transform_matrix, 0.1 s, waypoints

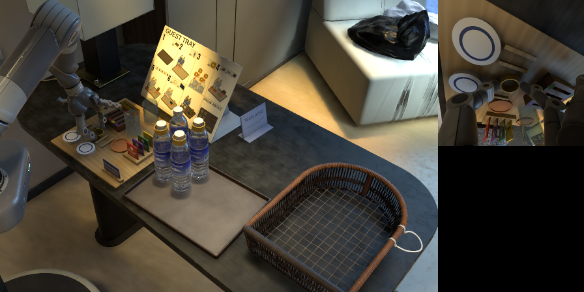R 324 473 795, 27 -8 -96, 49 87 7, 40, tips 0 -35 176, 30 125 157, 0 29 178, -30 125 157. Base. Camera 486 -960 1934, 15 74 -66, 98 -18 2
matrix: -0.825 0.494 0.274 0.324 0.494 0.866 -0.076 0.473 -0.275 0.073 -0.959 0.795; gripper: 0.040; thumb: 0.000 -0.035 0.176; index: 0.030 0.125 0.157; middle: 0.000 0.029 0.178; ring: -0.030 0.125 0.157
base: 0.000 0.000 0.000

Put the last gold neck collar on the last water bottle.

matrix: -0.829 0.486 0.275 0.324 0.486 0.871 -0.073 0.473 -0.275 0.073 -0.959 0.794; gripper: 0.024; thumb: 0.000 -0.033 0.176; index: 0.030 0.123 0.158; middle: 0.000 0.026 0.178; ring: -0.030 0.123 0.158
base: 0.000 0.000 0.001
